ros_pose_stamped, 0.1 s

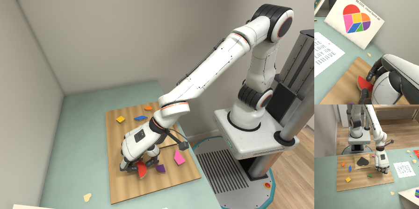R 638 220 40, 0 1 -100, 99 14 0, 12, tips 25 42 154, 25 89 157, 9 62 96, -14 57 86, -30 57 78. Base. Camera 619 558 649, -11 -74 -66, -98 18 -3
pose: {position: {x: 0.6381, y: 0.2203, z: 0.0396}, orientation: {x: -0.655, y: -0.755, z: -0.001, w: 0.004}}
gripper: {position: 0.0124}
thumb: {thumb_x: 0.0248, thumb_y: 0.0418, thumb_z: 0.1543}
index: {index_x: 0.0248, index_y: 0.0893, index_z: 0.1566}
middle: {middle_x: 0.0088, middle_y: 0.0617, middle_z: 0.0960}
ring: {ring_x: -0.0137, ring_y: 0.0569, ring_z: 0.0860}
little: {little_x: -0.0297, little_y: 0.0566, little_z: 0.0776}
base: {forward: 0.0000, left: 0.0000, turn_left: 0.000}

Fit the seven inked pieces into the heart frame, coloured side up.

pose: {position: {x: 0.6310, y: 0.2088, z: 0.0436}, orientation: {x: -0.731, y: -0.683, z: 0.003, w: 0.001}}
gripper: {position: 0.0000}
thumb: {thumb_x: 0.0254, thumb_y: 0.0481, thumb_z: 0.1522}
index: {index_x: 0.0258, index_y: 0.0830, index_z: 0.1541}
middle: {middle_x: 0.0088, middle_y: 0.0617, middle_z: 0.0920}
ring: {ring_x: -0.0137, ring_y: 0.0579, ring_z: 0.0820}
little: {little_x: -0.0295, little_y: 0.0574, little_z: 0.0754}
base: {forward: -0.0001, left: -0.0001, turn_left: 0.000}
